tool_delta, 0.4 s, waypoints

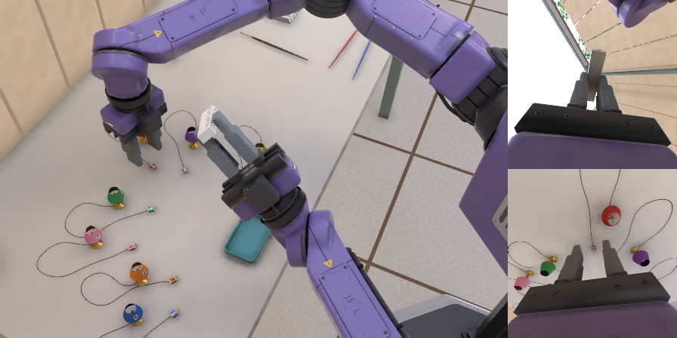R -196 733 613, 0 100 0, 63 0 78, 36. L -56 517 465, -63 -69 36, -78 54 -32, 19. Camera 774, -1 79 61, 100 1 0

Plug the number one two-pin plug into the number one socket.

R500500500500500500500 L512504481480495433481
